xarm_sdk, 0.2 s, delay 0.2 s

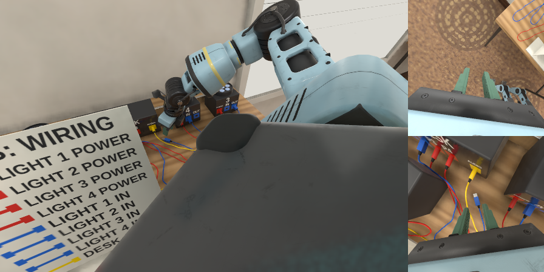R 514 -385 86, 34 5 -94, 15 -99 0, 30. L 288 570 332, 35 0 -94, -1 -100 -1, 30. Base. Head -58 48. Camera 139 -67 566, 36 -57 -74, -85 -53 0
right.set_servo_cartesian([514.1, -384.8, 85.9, 180.0, -19.9, 8.6])
right.set_gripper_position(231)
left.set_servo_cartesian([288.0, 570.1, 331.9, -179.7, -20.2, -0.5])
left.set_gripper_position(234)
base.move(0.0, 0.0, 0.0)
head.move(-57.9, 48.0)

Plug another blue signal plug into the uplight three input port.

right.set_servo_cartesian([519.5, -385.3, 67.2, 180.0, -20.0, 10.0])
left.set_servo_cartesian([288.3, 570.2, 331.5, -179.7, -20.2, -0.5])
